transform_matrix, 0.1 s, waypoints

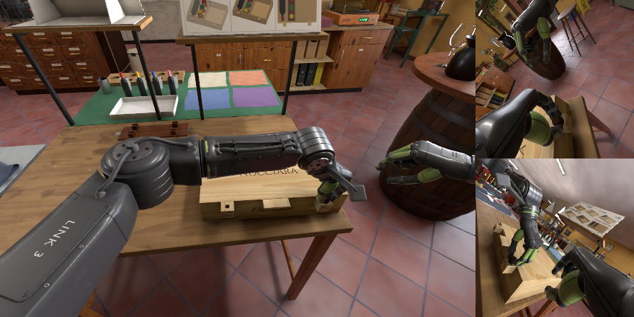R 419 -414 176, 39 41 -83, 58 59 56, 14, tips 15 26 124, 15 67 126, 6 43 74, -10 40 66, -21 39 60. L 414 -277 107, 3 2 -100, -36 93 0, 13, tips 14 -32 124, 24 -60 124, 7 -60 125, -10 -43 56, -22 -42 51. Base. Head -6 42. Camera 104 -12 546, 74 -7 -67, -10 -99 0
right matrix: -0.716 0.579 0.390 0.419 0.698 0.588 0.408 -0.414 0.007 0.565 -0.825 0.176; gripper: 0.014; thumb: 0.015 0.026 0.124; index: 0.015 0.067 0.126; middle: 0.006 0.043 0.074; ring: -0.010 0.040 0.066; little: -0.021 0.039 0.060
left matrix: -0.933 -0.358 0.030 0.414 -0.358 0.934 0.016 -0.277 -0.034 0.005 -0.999 0.107; gripper: 0.013; thumb: 0.014 -0.032 0.124; index: 0.024 -0.060 0.124; middle: 0.007 -0.060 0.125; ring: -0.010 -0.043 0.056; little: -0.022 -0.042 0.051
base: 0.000 0.000 0.000
head: -0.103 0.734

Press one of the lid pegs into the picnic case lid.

right matrix: -0.715 0.578 0.394 0.419 0.700 0.586 0.410 -0.414 0.006 0.568 -0.823 0.177; gripper: 0.015; thumb: 0.014 0.025 0.124; ring: -0.010 0.040 0.067; little: -0.021 0.039 0.059
left matrix: -0.933 -0.360 0.026 0.414 -0.359 0.933 0.014 -0.275 -0.030 0.004 -1.000 0.109; gripper: 0.000; thumb: 0.019 -0.062 0.111; index: 0.021 -0.048 0.120; middle: 0.005 -0.045 0.117
